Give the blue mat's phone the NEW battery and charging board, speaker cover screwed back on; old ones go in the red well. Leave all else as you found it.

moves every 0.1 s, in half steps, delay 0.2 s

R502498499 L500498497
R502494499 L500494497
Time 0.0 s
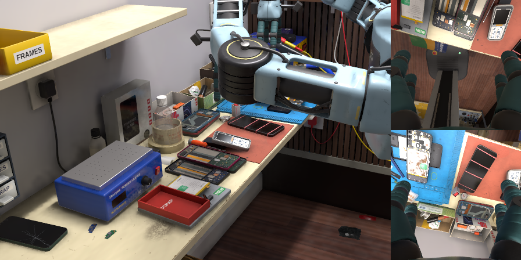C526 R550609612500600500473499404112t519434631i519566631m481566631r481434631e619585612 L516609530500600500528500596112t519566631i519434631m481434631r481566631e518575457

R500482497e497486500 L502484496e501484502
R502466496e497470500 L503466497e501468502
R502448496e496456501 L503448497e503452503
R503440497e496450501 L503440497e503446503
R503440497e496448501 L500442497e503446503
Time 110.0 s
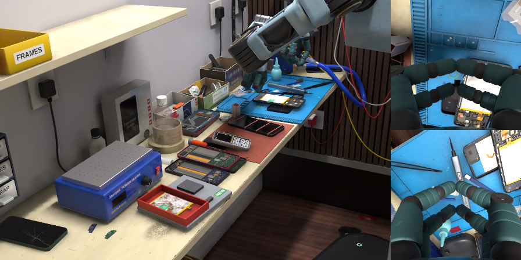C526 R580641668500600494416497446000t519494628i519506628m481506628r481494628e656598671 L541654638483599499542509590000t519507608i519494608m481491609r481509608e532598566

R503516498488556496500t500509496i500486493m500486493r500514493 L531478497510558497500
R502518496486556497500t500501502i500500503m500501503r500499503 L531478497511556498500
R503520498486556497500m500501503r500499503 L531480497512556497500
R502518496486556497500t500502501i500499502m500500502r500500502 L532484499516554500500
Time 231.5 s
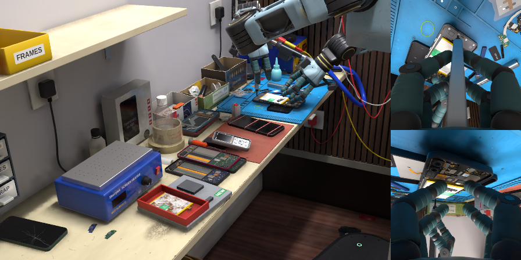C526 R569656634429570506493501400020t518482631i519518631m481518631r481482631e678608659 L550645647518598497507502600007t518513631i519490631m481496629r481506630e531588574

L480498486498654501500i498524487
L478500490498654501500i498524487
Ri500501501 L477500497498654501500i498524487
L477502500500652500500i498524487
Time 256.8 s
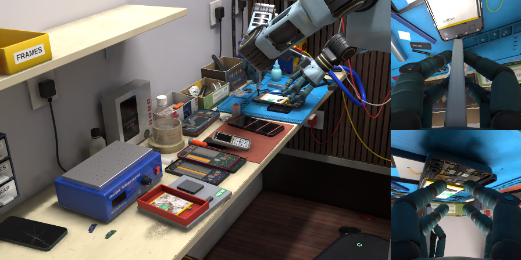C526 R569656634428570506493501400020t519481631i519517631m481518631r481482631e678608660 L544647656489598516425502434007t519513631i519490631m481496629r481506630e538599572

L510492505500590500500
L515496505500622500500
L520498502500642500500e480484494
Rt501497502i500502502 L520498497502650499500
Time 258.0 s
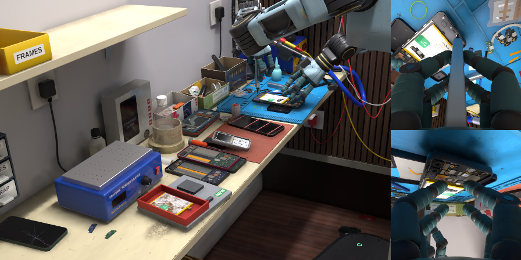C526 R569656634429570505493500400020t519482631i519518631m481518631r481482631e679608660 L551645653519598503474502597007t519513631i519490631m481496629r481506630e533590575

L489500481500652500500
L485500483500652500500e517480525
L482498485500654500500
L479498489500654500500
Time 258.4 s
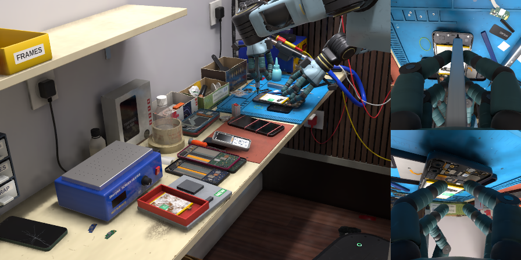C526 R569656634429570505493500400020t519482631i519518631m481518631r481482631e679608660 L550645649515598487558502581007t519513631i519490631m481496629r481506630e535585581

L478500495500654500500
L477500497500654500500
L479500504500654500500
L479500508500652500500
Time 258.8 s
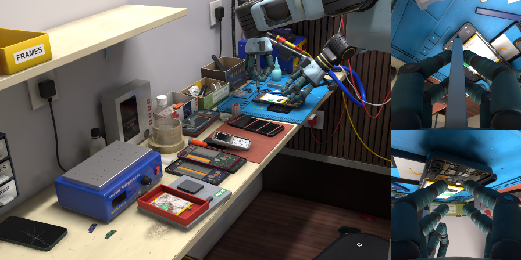C526 R569656634429570505493500400020t519482631i519518631m481518631r481482631e679608660 L546645648499598481600502507007t519513631i519490631m481496629r481506630e537581584

Ri500504501 L482500513498652501500
L486500516498652501500
L490500518498652501500e476488484
L493502519499644498500
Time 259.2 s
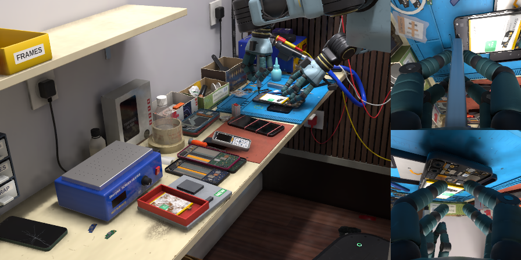C526 R569656634429570505493500400020t519482631i519518631m481518631r481482631e679608660 L543645650484598488569502428007t519513631i519490631m481496629r481506630e534578583

L497506514499604498500
L496508509499558498500
L498512504
L498514501
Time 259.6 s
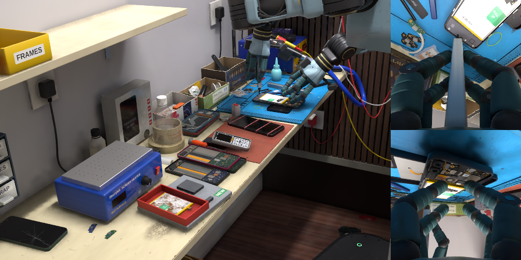C526 R569656634429570505493500400020t519482631i519518631m481518631r481482631e679608660 L542646653480598501502502400007t519513631i519490631m481496629r481506630e531576581

Rt501497500 L499512498
L499510498
hold
Ri500504502
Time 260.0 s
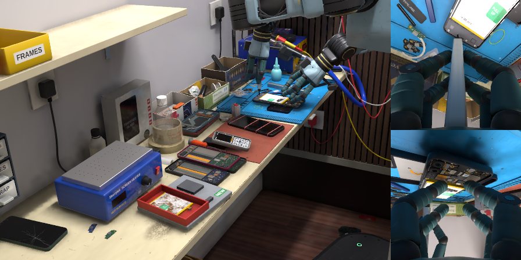C526 R569657634428570505493500400020t519482631i519518631m481518631r481482631e678608660 L542647654481598502496502400007t519513631i519490631m481496629r481506630e531576581

Rt500501500i500498500m500495499r500505499
Rt500507498i500490497m500488496r500512496
Rt500511497i500483494m500482493r500518493 L497504499
Rt500511497i500483494 L497496499
Rt500505499i500489497m500496498r500505498 L497492499
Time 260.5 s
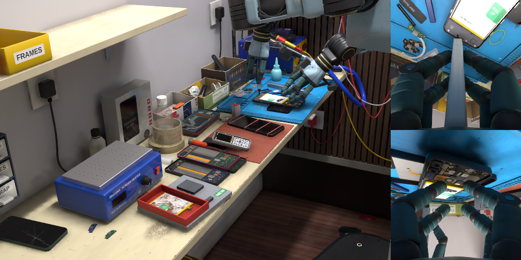C526 R569657633428570505493500400018t518482630i519517630m481513630r481486630e678608660 L542647654481598502497502400007t519513630i519490631m481496629r481506630e531576581

Rt501499501i500500501m500502500r500499500 L497492499501498502500t499485494i501525485
Rt501496502i500506503m500504501r500497501 L499496498
Rt501495503i500507504m500505502r500495502 L500502496
Rt501494503i500509504m500505502r500494502 L501508497
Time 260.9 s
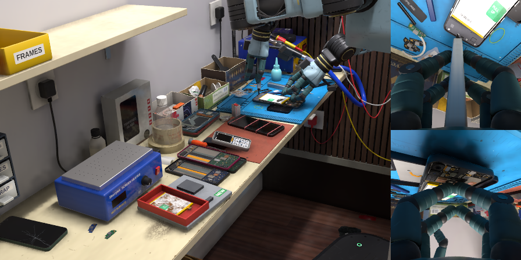C526 R569657634429570505493500400000t517491627i519505626m481507627r481493627e678608660 L542646654481598502497502400007t519513631i519490631m481496629r481506630e530576580

Rt501493503i500510504m500505502r500495502 L500512500
Ri500510504m500504501r500496501 L500512500500502500500
Ri500510504m500503501r500497501
Rt501493503i500510505m500503501
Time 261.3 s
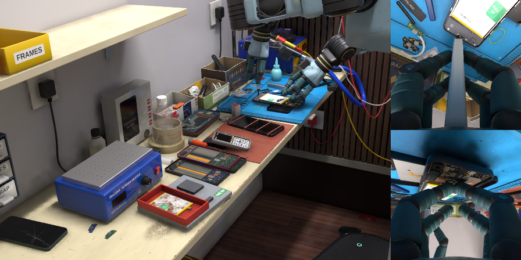C526 R569657634429570505493500400000t517491628i519505626m481512629r481488629e678608659 L542647653481598503497502400007t518513631i519490631m481496629r481506630e530576580

Ri500511505r500498501
Rt501493503
hold
Rr500499500 L499508498500496500500
Rt501493503m500501500 L498508497500476500500
Rr500499500 L498508492500448500500
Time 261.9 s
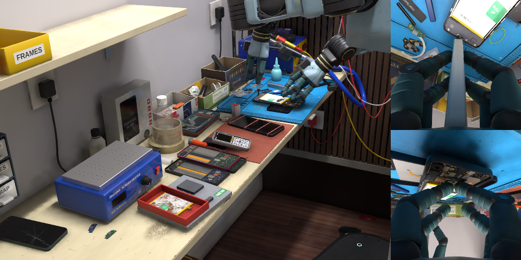C526 R569657634429570505493500400001t517490628i519506627m481516630r481484631e678608660 L542647654481598503496502400007t518513631i519490631m481496629r481506630e530576580

L499508487500412500500
L503508482498382501500
L507508481498362501500
L510508482499354503500
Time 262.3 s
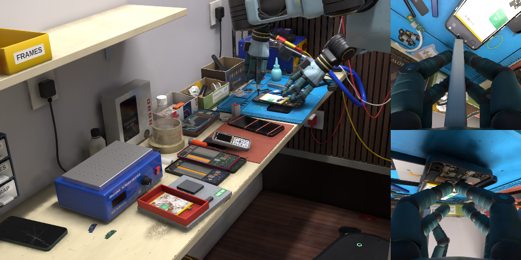C526 R569657634429570505493500400001t517489628i519507627m481517631r481484631e678608660 L541647652481598498520502402007t518513631i519491631m481496629r481506630e531577581

L514508484499352503500
L516510488499352503500e522524505
L519508493498350501500
L521508496498350501500
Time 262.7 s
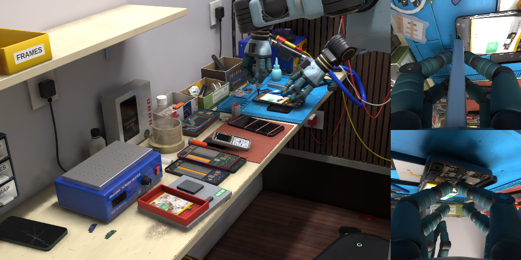C526 R569657634429570505493500400002t517489629i519507627m481517631r481484631e678608659 L543647649488598485584502446007t518514631i519491631m481497628r481507631e535579584

L521508499498350501500
L519508505498352501500
L516508507500352500500
L515508510500352500500
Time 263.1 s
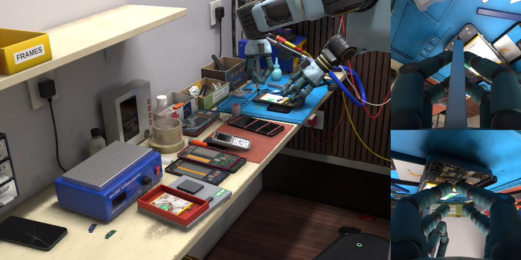C526 R569657634429570505493500400002t517489629i519507627m481517631r481484631e678608659 L547647648503598481596502527007t517514631i519491631m481497629r481507631e537582584

L513508513500350500500e487536468
L508508516500350500500
L503508520499350498500t501484494i499524487r500478487
L498508520499350498500
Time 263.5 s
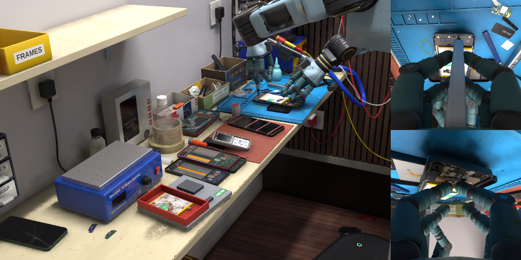C526 R569657634429570505493500400002t517489629i519507627m481517631r481484631e678608659 L551647649516598490544502590007t517514631i519491631m481497629r481507631e535586580

L494508520499350498500
L488508519499350498500i499525486
L486508516500352500500
L482508513500352500500
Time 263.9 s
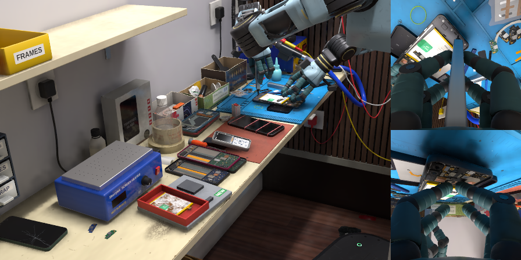C526 R569657634429570505493500400002t517489629i519507627m481517631r481484631e678608659 L551647653518598505462502592007t518513631i519490631m481497629r481507631e533591575

L480508510500352500500e513532483
L476508507502350499500i499525486
L476508503502350499500i499525486
L476508498502354499500i499525486
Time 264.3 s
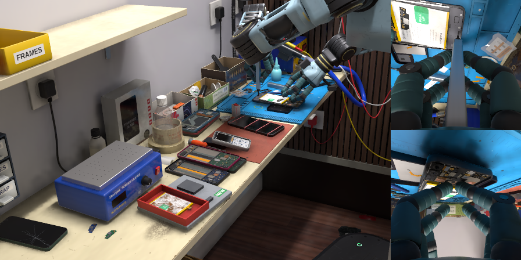C526 R569657634429570505493500400002t517489629i519507627m481517631r481484631e678608659 L549647656508598517406502533007t518513631i519490631m481497629r481507631e533595571

L479508496501374502500i499525486
L484506496501400502500i499525486
L489500497501438502500i498525486
L495494499501472502500i498525486
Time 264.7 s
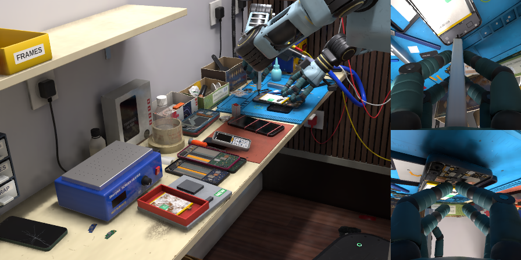C526 R569657634429570505493500400002t517489629i519507627m481517631r481484631e678608659 L545647657494598518411503454007t518513631i519490631m481497629r481507631e537599571

L500492500501512502500i498525486
L505488501501548502500i498525486
L509492504500590500500i498525486
L514496503500622500500i498525486
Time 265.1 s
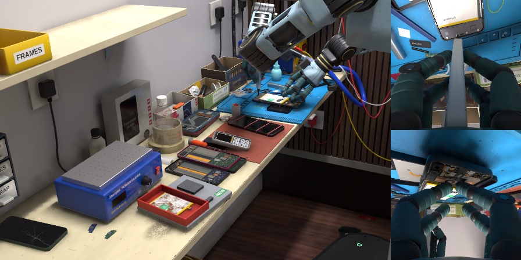C526 R569657634429570505493500400002t517489629i519507627m481517631r481484631e678608659 L544646657489598516425502434007t518513631i519490631m481497629r481507631e539599572

L519500500500642500500i498525486
L520500495500650500500t501484493i498525486
L521500492499652498500i498525486
L518498487499654498500i498525486
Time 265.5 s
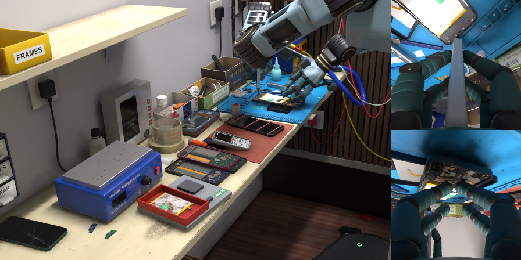C526 R569657634429570505493500400002t517489629i519507627m481517631r481484631e678608659 L546645657499598519401502489007t518513631i519490631m481497629r481507631e535597571

L516498483499654498500i498525486
L512498481502654499500i498525486e503476524
L506500480502652499500i498525486e509478530
L504500479502654499500i498525486
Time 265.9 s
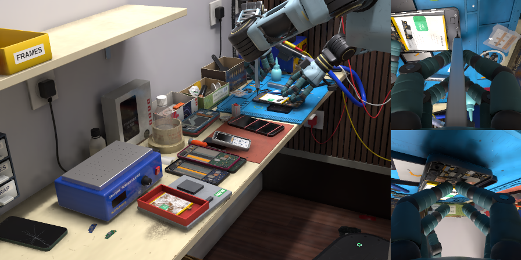C526 R569657634429570505493500400002t517489629i519507627m481517631r481484631e678608659 L550645655514598512428502569007t519513631i519490631m481497629r481507631e532592573

L499500479500654500500t499484493i499525486
L495500480500654500500i499525486
L490500480498652501500i499525486
L484500482500652500500i499525486
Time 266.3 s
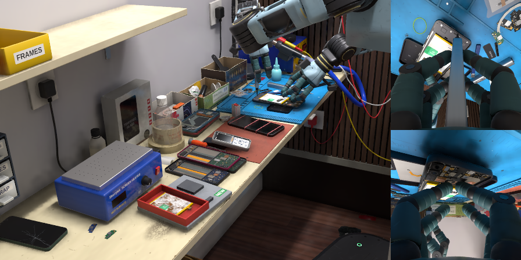C526 R569657634429570505493500400002t517489629i519507627m481517631r481484631e678608659 L551645651519598497507502600007t519513631i519490631m481497629r481507631e534588577

L482498485500652500500i499524486
L478498490500654500500i499524486
L479498496498654501500i499524486
L479498504498654501500i499524486
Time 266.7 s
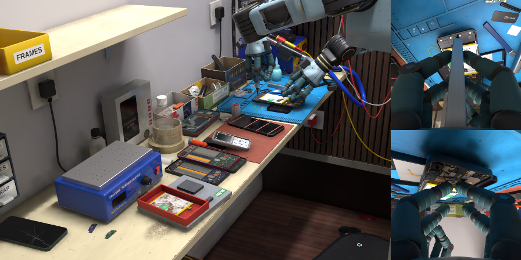C526 R569657634429570505493500400002t517489629i519507627m481517631r481484631e678608659 L548645648509598483581502558007t518513631i519490631m481497629r481507631e536583582

L480500505500654500500i499524486e495488503
L480500510500652500500i499524486
L484500512500652500500i499524486
L486500516500652500500i499524486
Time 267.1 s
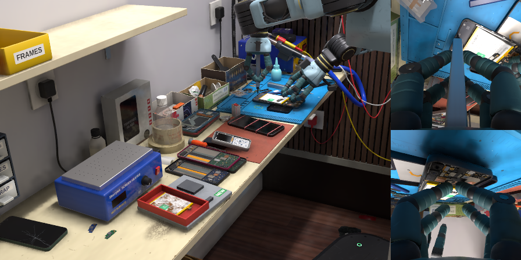C526 R569657634429570505493500400002t517489629i519507627m481517631r481484631e678608659 L544645648493598482597503474007t518513631i519490631m481497629r481507631e536579584

L492500517498652501500i499524486
L494502518498644501500i499524486
L497504514500604500500i499524486
L497508507501558497500i498524486
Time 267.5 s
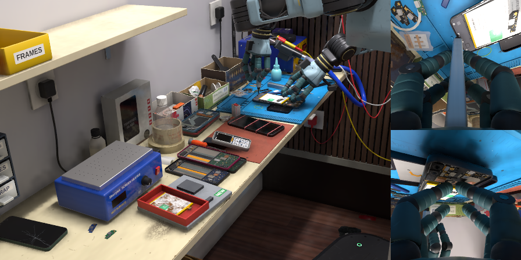C526 R569657634429570505493500400002t517489629i519507627m481517631r481484631e678608659 L542645651481598494542503409007t518513631i519490631m481497629r481507631e532577582

L498512501i498524486
L500516500i498524486
L500514500i498524486
Li498524487
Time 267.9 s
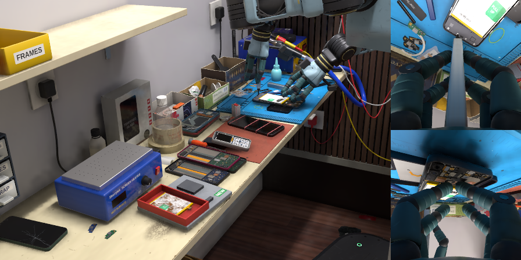C526 R569657634429570505493500400002t517489629i519507627m481517631r481484631e678608659 L541646653481598503497503400007t518513631i519490631m481497629r481507631e530576580

L500510500i498524487
Li498524487
Li498524487
Li498524487
L499510498498486501500t501484493i498524487
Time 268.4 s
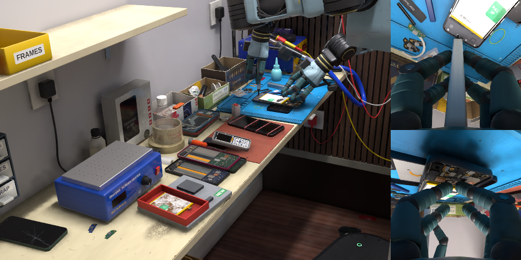C526 R569657634429570505493500400002t517489629i519507627m481517631r481484631e678608659 L542647653482598503497503400007t518513631i519490631m481497629r481507631e530576580

L500510496498464501500i498524487
L501508490498430501500i498524487
L504510484501396502500i498524487
L507510481501370502500i498524487e524524513
L510510482501356502500i498524487e527526514
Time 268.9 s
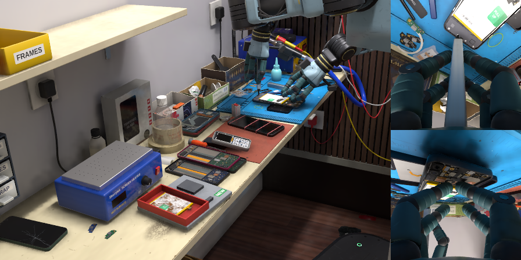C526 R569657634429570505493500400002t517489629i519507627m481517631r481484631e678608659 L542647653481598500513502401007t519513631i519490631m481497629r481507631e531576581

L512510486498352501500i498524487e529526513
L516510488498350501500i498524487
L518510491498350501500i498524487
L519510493498350501500i498524487
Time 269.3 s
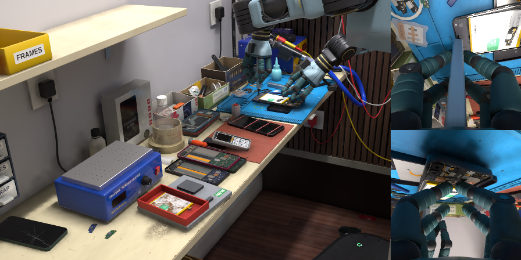C526 R569657634429570505493500400002t517489629i519507627m481517631r481484631e678608659 L543647649487598487578502437007t519513631i519490631m481497629r481507631e535579583

L520508497498350501500i498524487
L520508502498350501500i498523487
L519508507498350501500i498524487
L516508511498350501500i498524487
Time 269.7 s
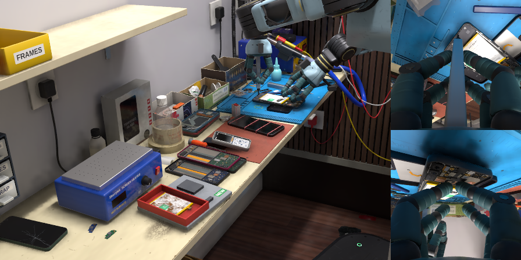C526 R569657634429570505493500400003t517489629i519507627m481517631r481484631e678608659 L547647648501598481599502516007t519513631i519490631m481497629r481507631e537582584

L513508513497350499500i498524487
L509508515499350498500i498524487e490534471
L506508517499350498500i498524487e490536469
L501508521499350498500i498524487e491536466
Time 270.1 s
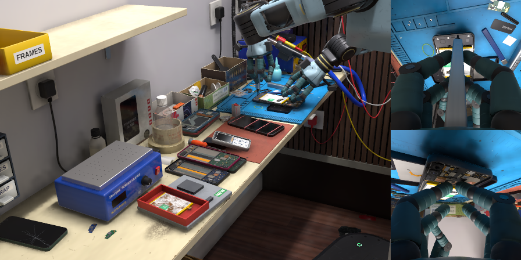C526 R569657634429570505493500400003t517489629i519507627m481517631r481484631e678608659 L550647649514598488554502584007t519513631i519490631m481497629r481507631e536585581

L495508519499350498500i498524487e492532467
L491508520499350498500i498524487e495532468
L485508518499350498500i498524487
L482508513501350497500i498524487
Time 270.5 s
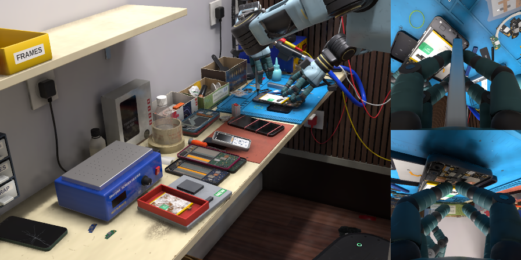C526 R569657634429570505493500400003t517489629i519507627m481517631r481484631e678608660 L552647653518598503472502596007t519513631i519490631m481497629r481507631e534590576

L478508511502350499500i498524487
L479510508500350500500i498524487
L477508505500350500500i498524487
L477508500500350500500i498524487
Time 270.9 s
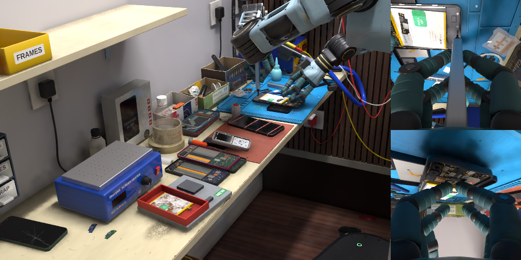C526 R569657634429570505493500400003t517489629i519507627m481517631r481484631e678608659 L549647656510598516410502543007t519513631i519490631m481497629r481507631e534595572

L478508495502362499500i498524487
L481508493502384499500i499524487e527524502
L490506495501418502500i499524487
L493500497501452502500i499524487
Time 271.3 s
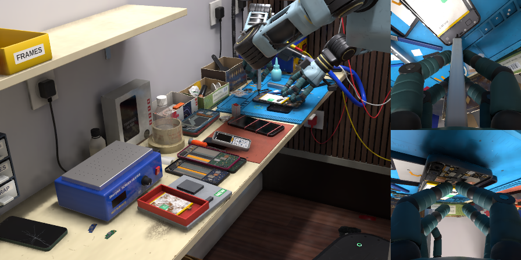C526 R569657634429570505493500400003t517489629i519507627m481517631r481484631e678608659 L545647657495598518407503462007t519513631i519490631m481497629r481507631e536598571

L497496499501492502500i499524487
L500494504500528500500
L508494505500570500500
L514496503500606500500
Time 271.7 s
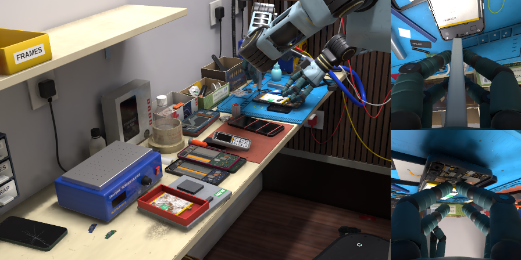C526 R569657634429570505493500400003t517489629i519507627m481517631r481484631e678608659 L544646657489598516426503433007t519513631i519490631m481497629r481507631e539600572

L518496503500634500500
L521498499500646500500
L520498495502652499500
L519500489502652499500
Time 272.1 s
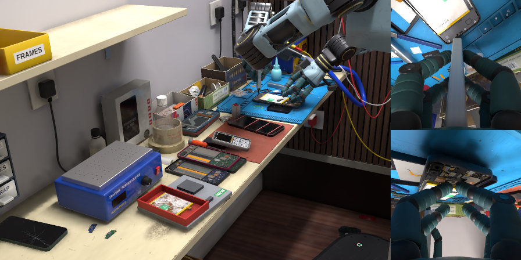C526 R569657634429570505493500400003t517489629i519507627m481517631r481484631e678608659 L546646657498598519402502478007t519513631i519490631m481497629r481507631e536597571

L518498487501654497500
L516498483500654500500
L512498481500654500500
L506498480500654500500e513474532
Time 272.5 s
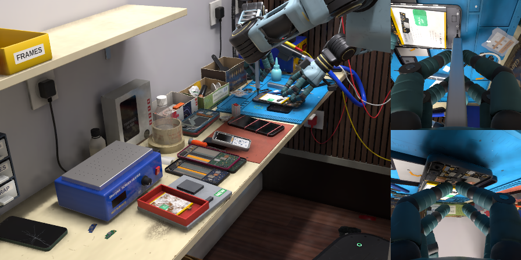C526 R569657634429570505493500400003t517489629i519507627m481517631r481484631e678608659 L550646656513598514420502560007t519513631i519490631m481497629r481507631e533593572

L501498478500652500500
L496498479499654498500
L491498477500654500500
L488498479500654500500
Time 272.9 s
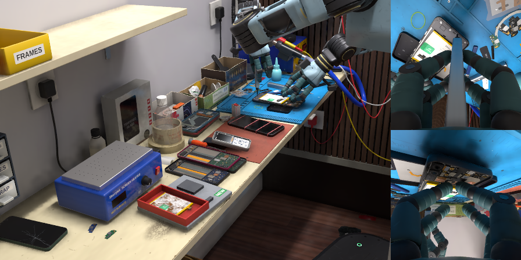C526 R569657634429570505493500400003t517489629i519507627m481517631r481484631e678608659 L551645652519598498496503600007t519513631i519490631m481497629r481507631e534588578

L484500482500652500500
L482500485500652500500
L479500492500652500500
L477500497500654500500
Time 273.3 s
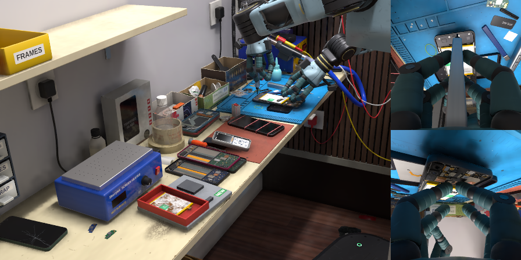C526 R569657634429570505493500400003t517489629i519507627m481517631r481484631e678608659 L549645648511598484575503567007t519513631i519490631m481497629r481507631e536583582

L476500503500654500500
L476500507500654500500e490488499
L481500511498652501500
L483500515498652501500
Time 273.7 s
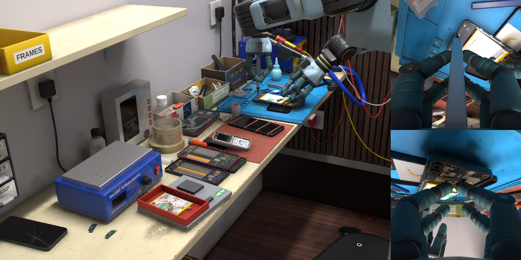C526 R569657634429570505493500400003t517489629i519507627m481517631r481484631e678608659 L545645648495598482599503485007t519513631i519490631m481497629r481507631e536580584

L487498517500652500500
L491500520500652500500
L496500516500626500500
L499504510498580501500
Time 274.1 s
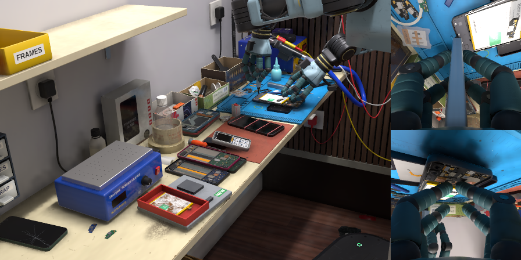C526 R569657634429570505493500400003t517489629i519507627m481517631r481484631e678608659 L542645651482598492552503414007t519513631i519490631m481497629r481507631e533577582

L500510504
L500514500
L500514500
hold
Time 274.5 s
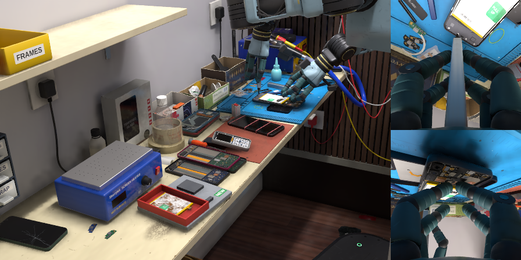C526 R569657634429570505493500400003t517489629i519507627m481517631r481484631e678608659 L542646653480598503498502400007t519513631i519490631m481497629r481507631e530575580

L499510498
L499510498500500500500
hold
hold
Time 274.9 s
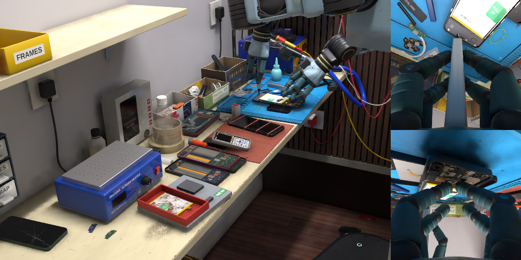C526 R569657634429570505493500400003t517489629i519507627m481517631r481484631e678608659 L542647654481598503497503400007t519513631i519490631m481497629r481507631e530576580

L500510496500476500500
L499510491500448500500
L502510485500410500500
L505510481500380500500
L509510480498360501500e531528516
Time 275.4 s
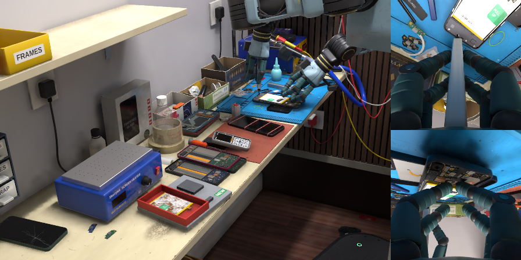C526 R569657634429570505493500400003t517488629i519507627m481517631r481483631e678608659 L542647653481598501507503400007t519513631i519490631m481497629r481507631e531576581

L515510482498352501500e531528516
L517510485498352501500
L521510488498350501500
L524510493498350501500
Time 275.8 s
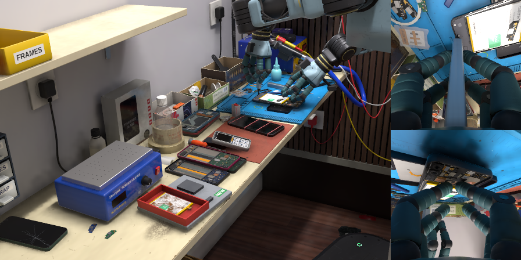C526 R569657634429570505493500400003t517488629i519507627m481517631r481484631e678608659 L543647650485598488571502429007t519513631i519490631m481497629r481507631e535579583

L523510495498350501500
L523510503498350501500
L520510506499350498500
L518510510499350498500
